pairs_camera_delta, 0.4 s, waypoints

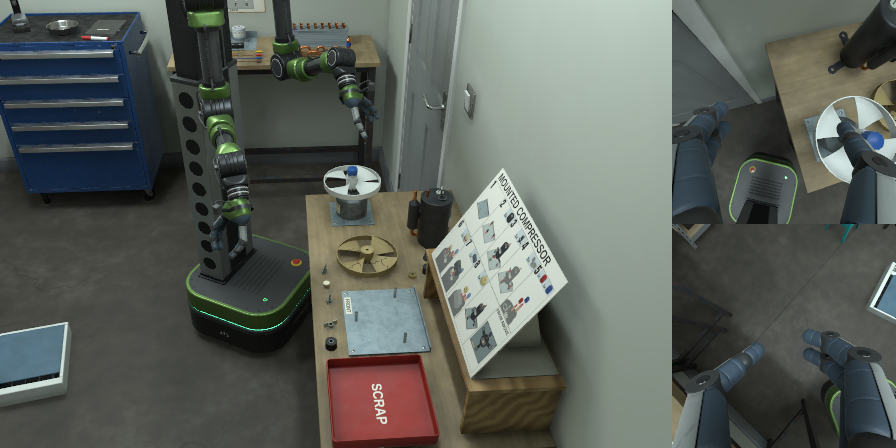R -309 70 1731, -33 92 20, -76 -39 52, 42, tips 0 -30 145, 12 28 147, -12 28 147. L 110 -328 2068, 50 78 38, -28 56 -78, 120, tips 0 69 146, 12 -68 147, -12 -68 147. Base. Camera 2017, 1 -81 -59

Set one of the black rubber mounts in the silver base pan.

R: position x=+0 y=+1 z=+0 grip=+1 thumb thumb_x=+0 thumb_y=+0 thumb_z=+0 index index_x=+0 index_y=+0 index_z=+0 middle middle_x=+0 middle_y=+0 middle_z=+0 | L: position x=+0 y=+0 z=-1 rotation rx=+0.1 ry=+0.0 rz=+0.0 thumb thumb_x=+0 thumb_y=+0 thumb_z=+0 index index_x=+0 index_y=+0 index_z=+0 middle middle_x=+0 middle_y=+0 middle_z=+0 | base forward=+16 left=-116 turn_left=+9.0
